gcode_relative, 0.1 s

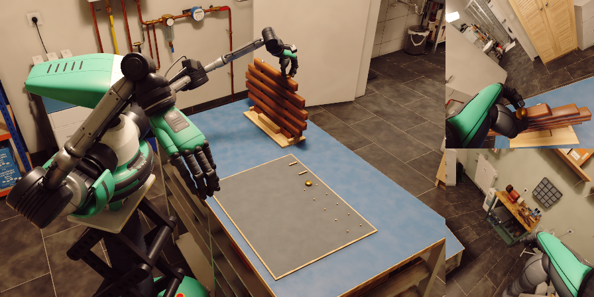R 430 -321 594, 0 0 -100, 88 -48 0, 96, tips 15 -12 123, 21 106 124, 4 106 125, -13 107 122, -28 104 102. L 445 702 316, 1 1 -100, -47 -88 -1, 25, tips 15 -28 124, 24 -67 125, 6 -68 125, -10 -42 57, -22 -41 52. Base. Camera 692 -888 1096, -27 77 -58, 95 30 -5

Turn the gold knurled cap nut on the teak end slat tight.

T2 G91 G1 X-0.8 Y0.2 Z0.4 A-0.3 B-0.2 C11.4 S17.8
